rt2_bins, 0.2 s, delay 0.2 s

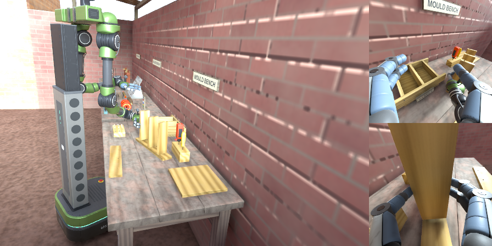R 327 -278 144, -11 -98 -16, -99 11 0, 68, tips 0 -42 145, 12 43 146, -12 43 146. L 418 -11 364, 49 -86 -16, -87 -49 0, 94, tips 0 56 145, 12 -55 146, -12 -55 147. Base. Camera -636 -1697 745, 67 68 -31, 73 -68 8

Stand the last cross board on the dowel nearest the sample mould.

0 128 128 123 128 128 128 147 128 128 128 128 128 128 128 128 128 128 128 128 128 128 128 64 128 128 128 128 128 128 128 128 128 128 128 128
